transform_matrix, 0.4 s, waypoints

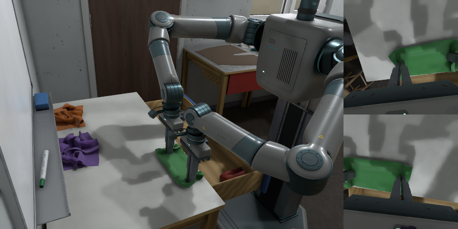R 557 -71 796, 0 1 -100, 1 -100 -1, 5. L 551 105 796, 0 0 -100, 0 -100 0, 7. Base. Camera 961 721 1469, -40 -77 -49, -90 43 5
right matrix: 1.000 0.010 0.002 0.557 0.010 -1.000 0.008 -0.071 0.002 -0.008 -1.000 0.796; gripper: 0.005
left matrix: 1.000 0.000 0.002 0.551 0.000 -1.000 -0.003 0.105 0.002 0.003 -1.000 0.796; gripper: 0.007
base: 0.000 0.000 0.000

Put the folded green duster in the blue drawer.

right matrix: 1.000 0.008 0.000 0.555 0.008 -1.000 0.004 -0.072 0.000 -0.004 -1.000 0.813; gripper: 0.007
left matrix: 1.000 0.001 0.000 0.549 0.001 -1.000 -0.001 0.105 0.000 0.001 -1.000 0.813
